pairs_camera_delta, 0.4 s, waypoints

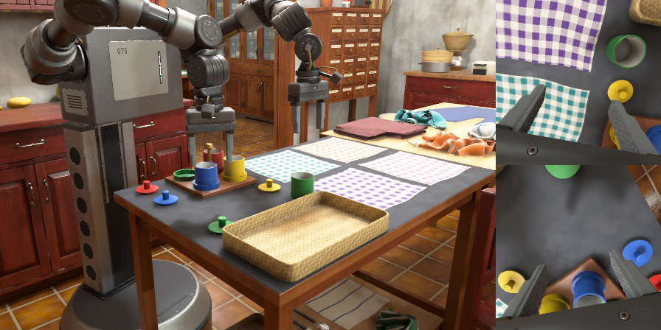R -88 -14 1020, 1 95 31, -96 9 -25, 75. L 165 -105 1157, 3 96 26, -80 18 -57, 78. Base. Camera 418, -1 -95 -30

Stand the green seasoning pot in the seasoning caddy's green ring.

R: position x=+29 y=+58 z=-114 rotation rx=-0.3 ry=+9.4 rz=+2.7 | L: position x=-23 y=+69 z=-82 rotation rx=-1.8 ry=+13.2 rz=+2.6 | base forward=+0 left=+0 turn_left=+0.0
